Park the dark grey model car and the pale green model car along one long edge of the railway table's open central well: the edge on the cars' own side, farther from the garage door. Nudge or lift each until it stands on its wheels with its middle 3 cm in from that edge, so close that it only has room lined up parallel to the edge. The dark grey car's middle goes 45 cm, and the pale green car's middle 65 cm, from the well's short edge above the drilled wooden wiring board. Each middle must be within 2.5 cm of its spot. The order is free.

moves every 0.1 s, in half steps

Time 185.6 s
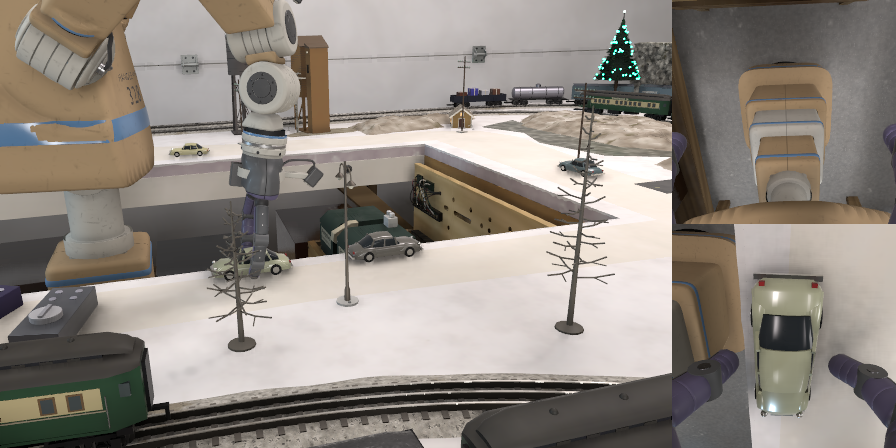C518 R470571445483598495528500404060t500462646i500538646e458463417 L467511547500600500528500404126t500575646i500426647e410439578

R500426506t500482500i500518500
R502414510t500471500i500529500
R501410517t500470500i500528500
R498414523t500481500i500521499e469464510
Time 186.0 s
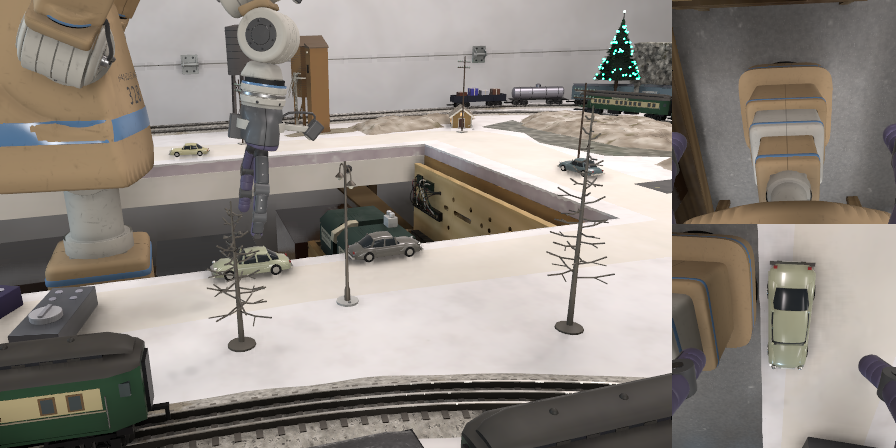C518 R471554447484599495528500404113t500434647i500564647e450454417 L466511547500600500528500404126t500575646i500426647e410439578

R495430523e480482504
R497448519t500498500e492492500
R496470510e500498500
Re503500503
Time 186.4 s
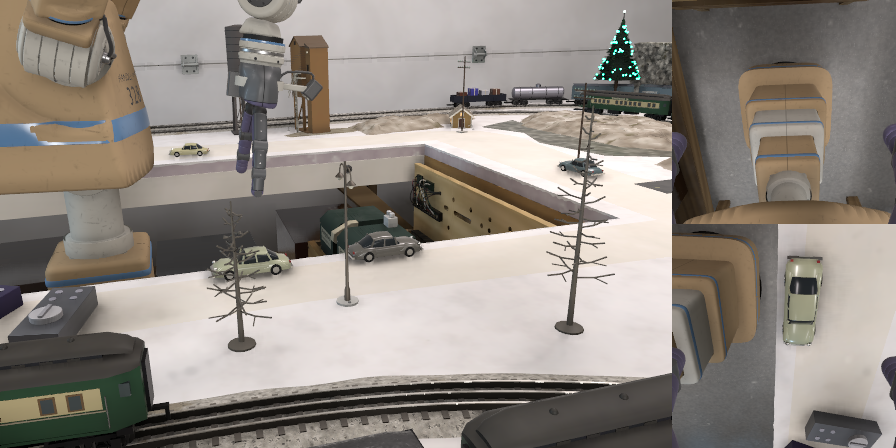C518 R471543450483598495528500404126t500425646i500574646e446451417 L466510547500600500528500404126t500575646i500426647e410439578

hold
R499498501500500500500
hold
hold
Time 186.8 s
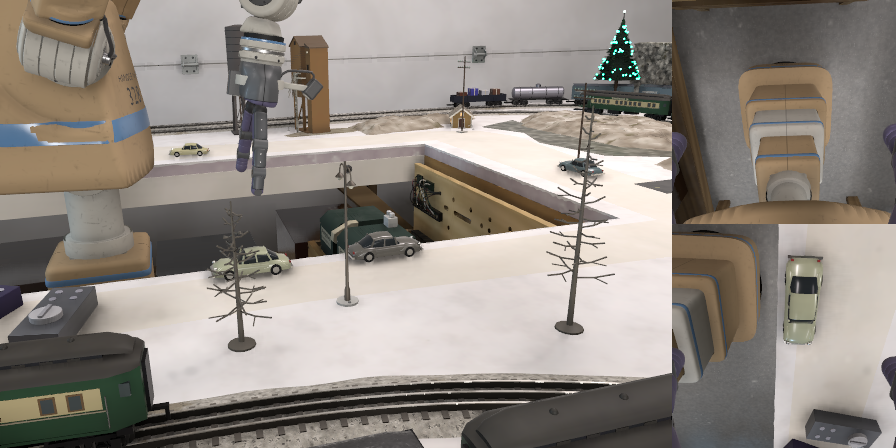C518 R471543450483598495528500404126t500425646i500574646e446451417 L466511547500600500528500404126t500575646i500426647e410439578

hold
hold
hold
hold
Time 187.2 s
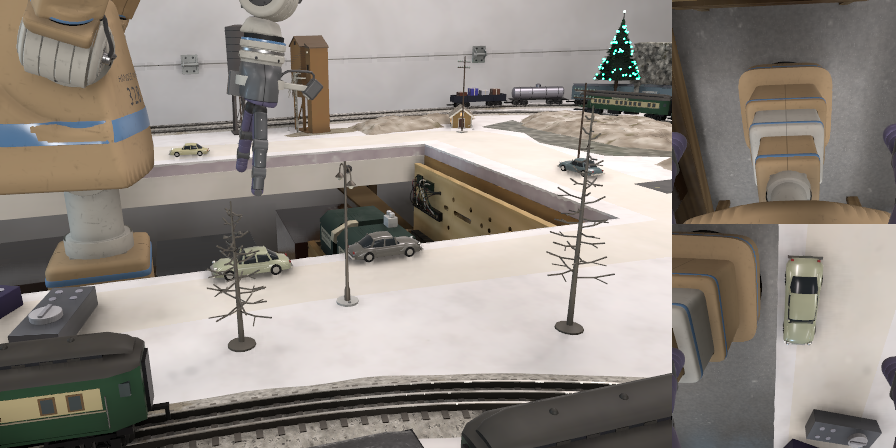C518 R471543450483598495528500404126t500425646i500574646e446451417 L466511547500600500528500404126t500575646i500426647e410439578

done
